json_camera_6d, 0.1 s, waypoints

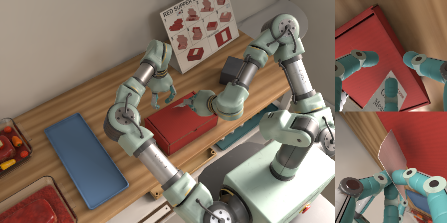R 84 -36 1165, -45 -7 89, -50 85 -18, 0, tips 0 -5 147, 7 5 145, -6 4 146. L -29 -41 1208, 1 63 78, -59 -63 51, 36, tips 0 26 147, 22 -13 147, -23 -13 147. Base. Camera 1058, -1 -63 -78
{"right": {"position": [0.084, -0.036, 1.165], "rotation": [0.741, 0.529, 0.415, -0.501, 0.846, -0.183], "gripper": 0.000, "thumb": [0.000, -0.005, 0.147], "index": [0.007, 0.005, 0.145], "middle": [-0.006, 0.004, 0.146]}, "left": {"position": [-0.029, -0.041, 1.208], "rotation": [-0.805, 0.466, -0.366, -0.593, -0.626, 0.507], "gripper": 0.036, "thumb": [0.000, 0.026, 0.147], "index": [0.022, -0.013, 0.147], "middle": [-0.023, -0.013, 0.147]}, "base": [0.000, 0.000, 0.000]}

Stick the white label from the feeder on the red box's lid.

{"right": {"position": [0.083, -0.026, 1.179], "rotation": [0.742, 0.521, 0.422, -0.491, 0.851, -0.185], "gripper": 0.000, "thumb": [0.000, 0.005, 0.141], "index": [-0.002, -0.001, 0.139], "middle": [0.004, -0.002, 0.139]}, "left": {"position": [-0.029, -0.041, 1.208], "rotation": [-0.807, 0.467, -0.362, -0.591, -0.621, 0.515], "gripper": 0.036, "thumb": [0.000, 0.026, 0.147], "index": [0.022, -0.013, 0.147], "middle": [-0.022, -0.013, 0.147]}, "base": [0.000, 0.000, 0.000]}
